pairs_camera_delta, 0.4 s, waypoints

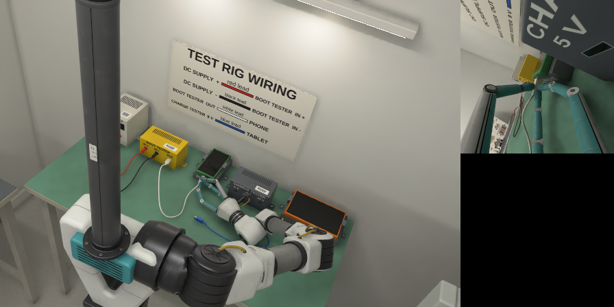R -109 107 1626, -62 -57 54, -20 78 59, 0, tips 0 -11 197, 4 2 200, -2 3 199. Base. Camera 1233, 16 -72 -68

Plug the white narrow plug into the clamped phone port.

position x=+2 y=-6 z=+2 rotation rx=-2.2 ry=+3.0 rz=-3.5 grip=+56 thumb thumb_x=+0 thumb_y=+29 thumb_z=-12 index index_x=-42 index_y=-23 index_z=-28 middle middle_x=+39 middle_y=-24 middle_z=-25 | base forward=+0 left=+0 turn_left=+0.0
